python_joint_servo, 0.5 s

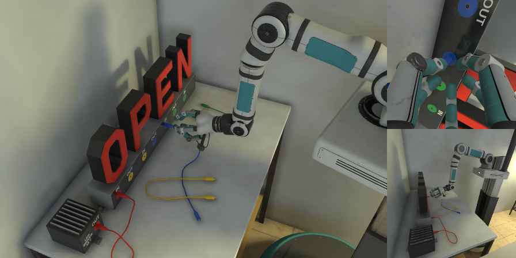R joints -10 73 104 -6 -68 37, 690 141 69, 90 26 -34, 42 -49 76, 34, tips 0 -25 146, 24 -8 147, 15 20 147, -15 20 147, -24 -7 146. Torso joints 883. Base. Camera -34 977 1117, 44 -56 -70, -78 -62 0
arm.servo_j([-0.182, 1.272, 1.820, -0.101, -1.181, 0.638])
arm.gripper.move(0.034)
arm.move_thumb(0.000, -0.025, 0.146)
arm.move_index(0.024, -0.008, 0.147)
arm.move_middle(0.015, 0.020, 0.147)
arm.move_ring(-0.015, 0.020, 0.147)
arm.move_little(-0.024, -0.007, 0.146)
torso.move(0.883)
base.move(0.000, 0.000, 0.000)

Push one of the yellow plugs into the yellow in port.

arm.servo_j([-0.285, 0.929, 2.045, 0.003, -0.622, 0.722])
arm.move_thumb(0.000, -0.024, 0.146)
arm.move_ring(-0.014, 0.020, 0.147)
arm.move_little(-0.024, -0.008, 0.146)
